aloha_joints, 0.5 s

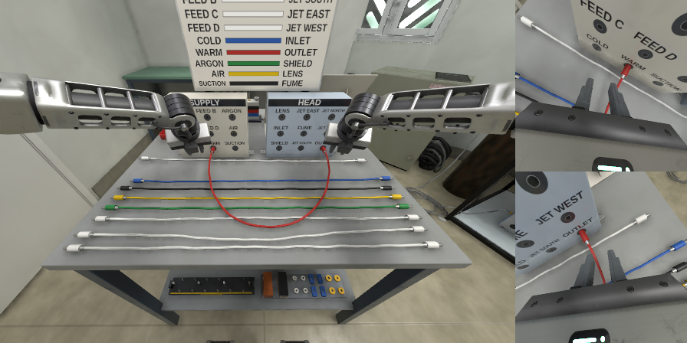R joints 109 40 -121 89 -110 59 -105, 609 -266 90, 54 -17 -82, -30 -95 0, 25. L joints 108 33 -119 88 -111 62 -98, 608 207 91, 55 17 -82, 30 -95 0, 29. Torso joints 342. Base. Head 0 40. Camera 125 0 405, 76 0 -64, 0 -100 0
[1.877, 0.572, -2.071, 1.543, -1.929, 1.086, -1.715, 0.26, 1.899, 0.701, -2.107, 1.545, -1.912, 1.028, -1.839, 0.23, 0.342, 0.000, 0.000, 0.000, 0.001, 0.701]

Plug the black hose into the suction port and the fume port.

[1.940, 0.670, -2.099, 1.664, -1.935, 1.311, -1.395, 0.26, 1.958, 0.735, -2.122, 1.670, -1.933, 1.258, -1.499, 0.26, 0.342, 0.000, 0.000, 0.000, 0.001, 0.700]
